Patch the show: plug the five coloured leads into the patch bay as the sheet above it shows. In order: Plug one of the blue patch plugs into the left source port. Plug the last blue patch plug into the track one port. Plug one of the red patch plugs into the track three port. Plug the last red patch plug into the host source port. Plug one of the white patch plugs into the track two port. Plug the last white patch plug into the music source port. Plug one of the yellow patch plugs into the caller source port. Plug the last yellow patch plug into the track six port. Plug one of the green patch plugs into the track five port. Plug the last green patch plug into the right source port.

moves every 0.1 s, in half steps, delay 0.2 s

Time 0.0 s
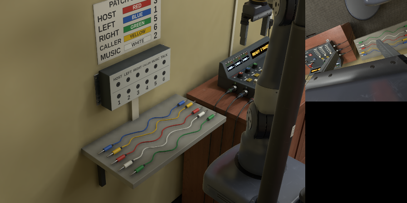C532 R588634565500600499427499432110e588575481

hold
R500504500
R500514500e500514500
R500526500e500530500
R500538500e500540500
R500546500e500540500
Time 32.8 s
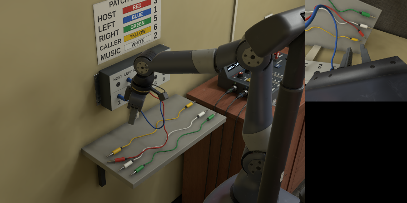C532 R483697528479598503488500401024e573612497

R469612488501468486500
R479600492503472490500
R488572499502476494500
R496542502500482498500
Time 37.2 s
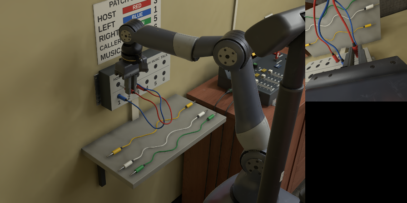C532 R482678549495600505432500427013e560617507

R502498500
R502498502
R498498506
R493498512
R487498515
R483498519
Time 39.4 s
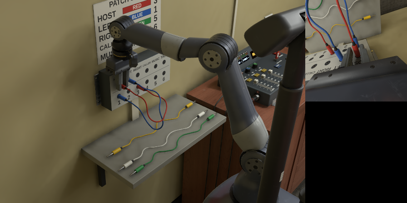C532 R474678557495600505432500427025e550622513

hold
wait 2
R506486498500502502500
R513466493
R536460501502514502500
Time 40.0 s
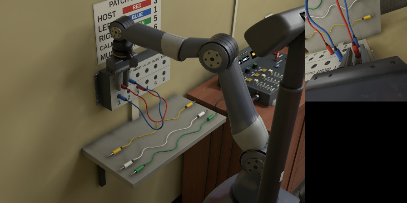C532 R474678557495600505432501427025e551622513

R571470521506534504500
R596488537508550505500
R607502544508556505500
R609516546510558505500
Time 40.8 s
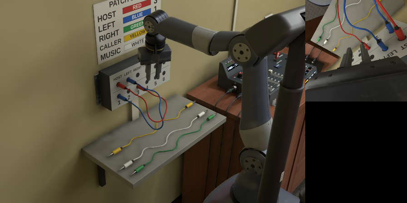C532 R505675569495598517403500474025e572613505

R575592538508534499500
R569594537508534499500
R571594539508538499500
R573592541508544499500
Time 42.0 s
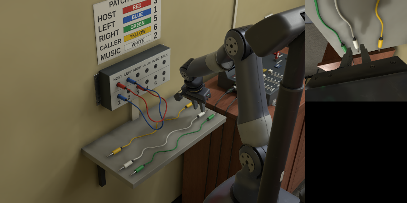C532 R552727596523594526424500565025e570618524

hold
hold
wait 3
R498500500
hold
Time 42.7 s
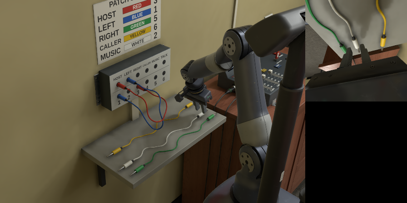C532 R553729597524593526426500568025e570619525

hold
R502498498
R502500498
R498512498500502500500
R496524496
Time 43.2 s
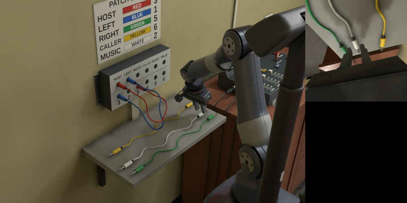C532 R553729597524593526426500568025e570619525

R498528496
R500524498
R502514498
R502504500
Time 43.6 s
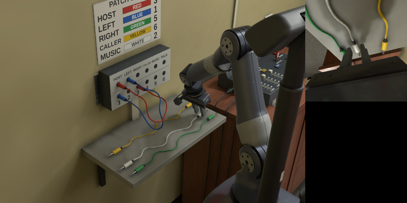C532 R552733596525593526427500568025e568621527

hold
hold
R500500498500500500475
hold
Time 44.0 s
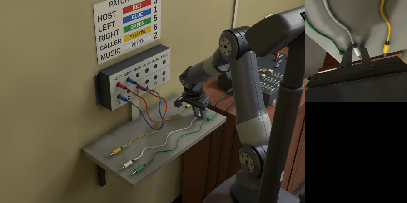C532 R552735597525593526427500568025e568621529

hold
hold
hold
hold
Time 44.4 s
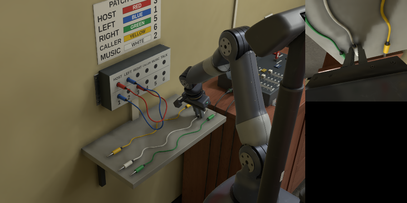C532 R552735596525593526427500568013e568621529

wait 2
R502496500
R502480500
R498464498502494502500
R483452491506478506500
R465444483509462513500
R449430478513454519500
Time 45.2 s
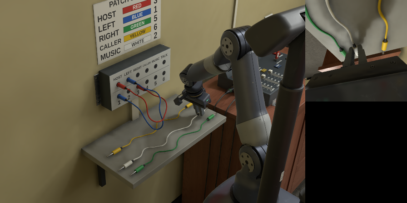C532 R552731596523593527426500567012e569620526

R440422473514450523500
R434416469512446527500
R434420469508448527500
R430420469506448527500
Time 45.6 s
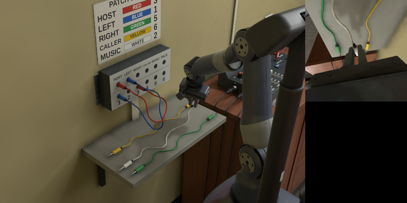C532 R542717592500592539409484539012e577613510

R426422466502446528500
R424424466498444528500
R424426466496446528500
R427432462494446528500
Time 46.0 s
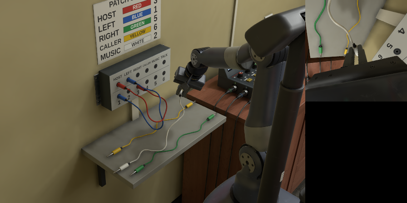C532 R527700584467587537407464500012e584611498

R433438459492446527500
R443446458488446525500
R451454452484446525500
R456478445484450521500
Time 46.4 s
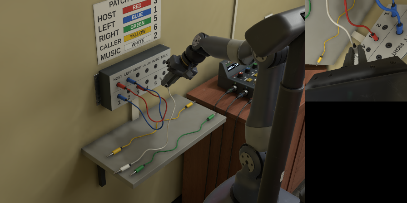C532 R511685576439578514423446467012e585611498

R458504441485458517500
R456530449489474511500
R451548460
R454548475
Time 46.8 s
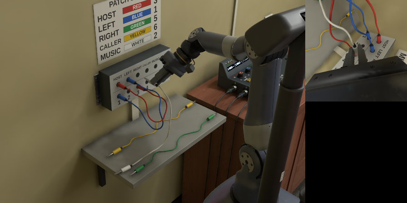C532 R501679564429568482448432449012e581612505

R461534489500500500500
R480518499
R494506500
hold
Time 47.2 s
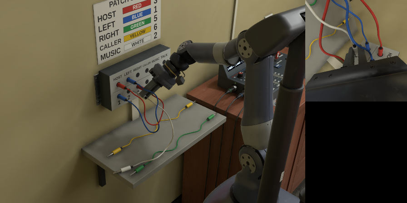C532 R491689558428566477452429448012e576613509

hold
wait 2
R504498500
hold
hold
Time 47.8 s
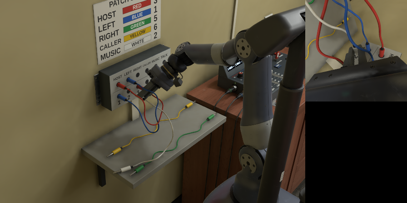C532 R490689558428566477452429448012e576613510

hold
R494500504500498500500
R485500509
R481500515
R483498517500500502500
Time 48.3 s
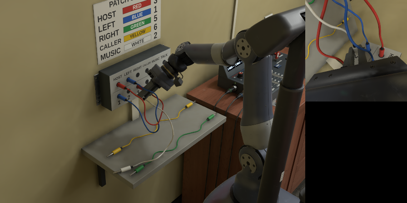C532 R490689559428566477452429448012e575614510

R489498513
hold
hold
hold
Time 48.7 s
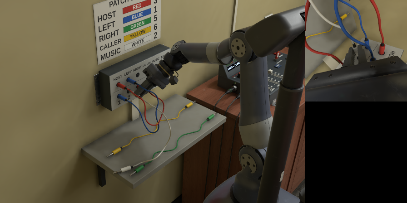C532 R486689562428565476453429448012e573615514

hold
hold
R489498511
R478498522
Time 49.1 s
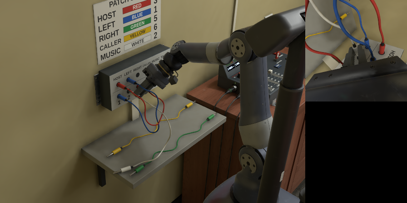C532 R486689562428565476453429448012e573615514

R472500526
R472500528
R481500519
hold
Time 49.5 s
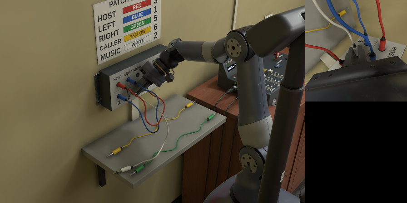C532 R483689565429566475452429448012e570616517

R489500509
R494500504
R496500504
hold
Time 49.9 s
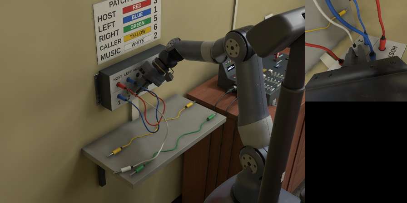C532 R482689565429566475452429448012e569617518

hold
R496500504502502502510
R496500504502502502508
hold
R500500500
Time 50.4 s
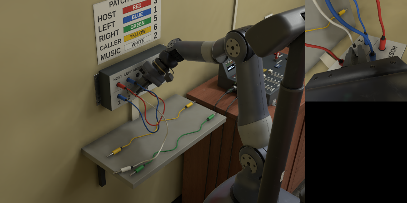C532 R482689565428566476452429448013e570616517

hold
hold
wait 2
R510490503
R525474510
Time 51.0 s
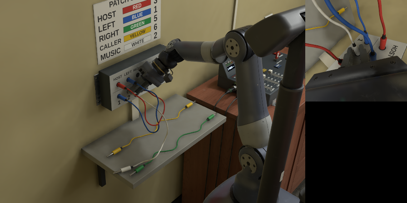C532 R482689566428565477453429448020e569617517

R545456519
R558442526
R564440509502496498500
R564446473502492496500
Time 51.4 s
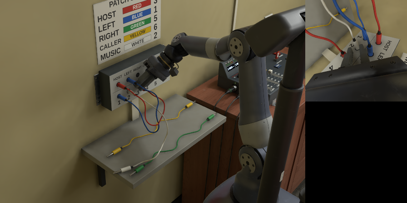C532 R488683569428565477453429448020e572616516

R555460434504488494500
R542480399507482490500
R531494380507480490500
R527500376507478490500
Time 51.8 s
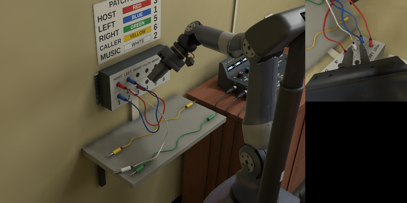C532 R501673561432568474454432443020e580612507

R521508375509474489500
R513520375511470485500
R501538384513464483500
R484560395517456481500
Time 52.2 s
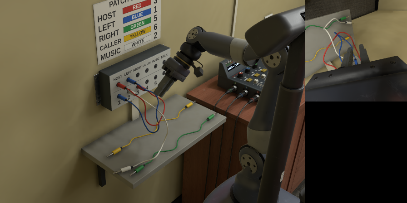C532 R506674534443575468460440431020e589611489

R469578409521452482500
R455590427525448482500
R448596446529446482500
R444596466531448484500
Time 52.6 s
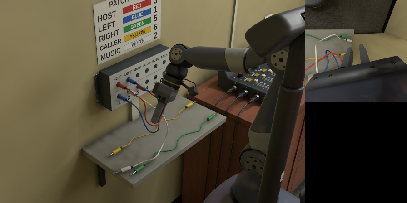C532 R502688512465587465479456413020e592611488

R445590484535450487500
R446586500537452489500
R447584512535454493500
R450582522530456496500
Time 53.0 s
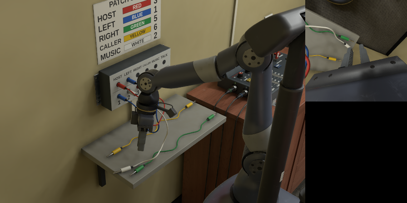C532 R490708505488597480512481403020e572612496

R458574525522462500500
R470562522512472501500
R483540517504482502500
R495516510
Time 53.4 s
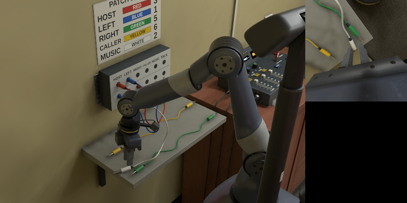C532 R480726510494600496541499409020e553618498

hold
hold
hold
R506512502500502500504
R508526503
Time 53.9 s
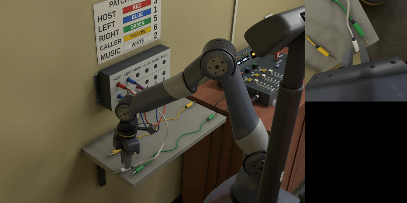C532 R479730511494600497546500411020e548620500

R508528503500502500500
R504522502
R502512500
R502504500
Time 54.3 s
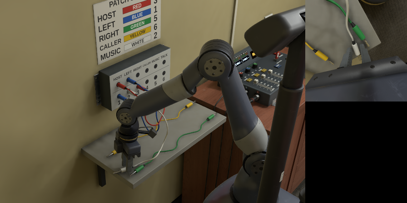C532 R479734512494600497545500411024e547621500

hold
hold
R502498500500500500475
hold
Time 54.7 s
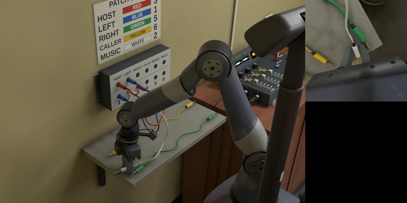C532 R480736512494600497545500411024e546622500

hold
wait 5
R502496500
R502478500
R506454500500502500500
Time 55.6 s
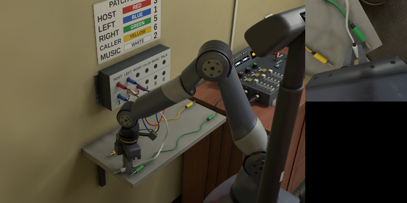C532 R480736512494600497545500411013e546622500

R530430496500510500500
R557416494500520500500
R576410498500526500500
R584410504500528500500
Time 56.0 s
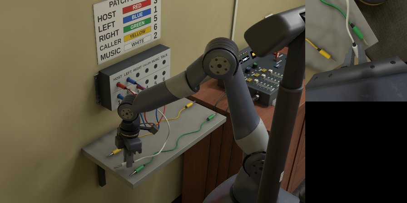C532 R482727511494600497542500409013e553618499

R587412512500530500500
R587410520498534500500
R584410534498538500500
R579412548500540500500
